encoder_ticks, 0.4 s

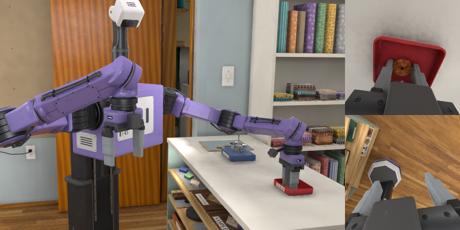R joints 92 77 114 113 39 151 156, 415 -355 232, 0 0 -100, 0 -100 0, 94. L joints 67 37 119 66 -73 -118 112, 621 296 16, 0 0 -100, 76 -65 0, 41. Torso joints 719. Base. Camera 1087 -1041 506, -59 79 -17, 80 61 1
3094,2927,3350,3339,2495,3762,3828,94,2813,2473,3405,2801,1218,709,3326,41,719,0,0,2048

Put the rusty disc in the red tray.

3094,2927,3350,3339,2495,3762,3828,94,2813,2472,3405,2800,1219,708,3326,54,719,0,0,2048
